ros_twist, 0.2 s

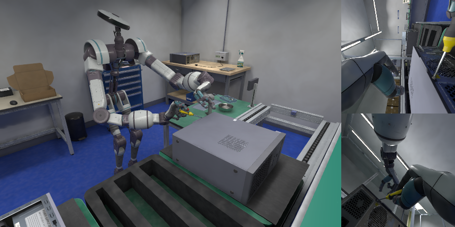R 818 -30 1010, 96 -27 8, -5 15 99, 7, tips 22 38 153, 24 74 154, 9 56 78. L 1012 -58 1109, 83 -30 -48, 15 93 -32, 24, tips 21 -27 153, 22 -89 155, 9 -54 93. Base. Camera 1519 -887 1496, -63 66 -41, 72 69 -1

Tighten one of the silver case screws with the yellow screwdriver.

right_twist: {linear: {x: 0.000, y: 0.000, z: 0.000}, angular: {x: 0.00, y: 0.00, z: 0.00}}
right_gripper: {position: 0.000}
right_thumb: {thumb_x: 0.000, thumb_y: 0.000, thumb_z: 0.000}
right_index: {index_x: 0.000, index_y: 0.000, index_z: 0.000}
right_middle: {middle_x: 0.000, middle_y: 0.000, middle_z: 0.000}
left_twist: {linear: {x: 0.000, y: 0.000, z: 0.000}, angular: {x: 0.00, y: 0.00, z: 0.00}}
left_gripper: {position: 0.024}
left_thumb: {thumb_x: 0.000, thumb_y: 0.000, thumb_z: 0.000}
left_index: {index_x: 0.000, index_y: 0.000, index_z: 0.000}
left_middle: {middle_x: 0.000, middle_y: 0.000, middle_z: 0.000}
cmd_vel: {linear: {x: 0.000, y: 0.000}, angular: {z: 0.00}}
